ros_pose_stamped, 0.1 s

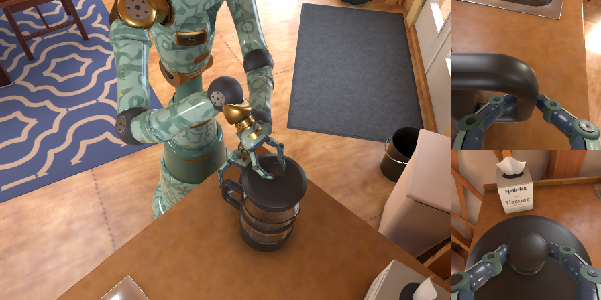R 533 -216 256, 82 0 -58, -1 -100 0, 24, tips 0 -17 95, 0 18 96. L 419 -237 83, 18 -80 -57, -97 -22 0, 11, tips 0 12 97, 0 -10 97. Camera 742 -564 827, -43 43 -79, 70 71 1
right_pose: {position: {x: 0.5331, y: -0.2157, z: 0.2565}, orientation: {x: 0.888, y: -0.003, z: 0.460, w: 0.000}}
right_gripper: {position: 0.0236}
right_thumb: {thumb_x: 0.0000, thumb_y: -0.0166, thumb_z: 0.0949}
right_index: {index_x: 0.0000, index_y: 0.0179, index_z: 0.0962}
left_pose: {position: {x: 0.4195, y: -0.2366, z: 0.0834}, orientation: {x: 0.694, y: -0.552, z: 0.361, w: 0.290}}
left_gripper: {position: 0.0106}
left_thumb: {thumb_x: 0.0000, thumb_y: 0.0116, thumb_z: 0.0965}
left_index: {index_x: 0.0000, index_y: -0.0099, index_z: 0.0969}

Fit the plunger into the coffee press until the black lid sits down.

right_pose: {position: {x: 0.5323, y: -0.2149, z: 0.2244}, orientation: {x: 0.888, y: -0.003, z: 0.460, w: 0.000}}
right_gripper: {position: 0.0086}
right_thumb: {thumb_x: 0.0000, thumb_y: 0.0132, thumb_z: 0.0761}
right_index: {index_x: 0.0000, index_y: -0.0230, index_z: 0.0612}
left_pose: {position: {x: 0.4193, y: -0.2365, z: 0.0835}, orientation: {x: 0.694, y: -0.552, z: 0.361, w: 0.290}}
left_gripper: {position: 0.0000}
left_thumb: {thumb_x: 0.0000, thumb_y: 0.0079, thumb_z: 0.0946}
left_index: {index_x: 0.0000, index_y: -0.0035, index_z: 0.0944}
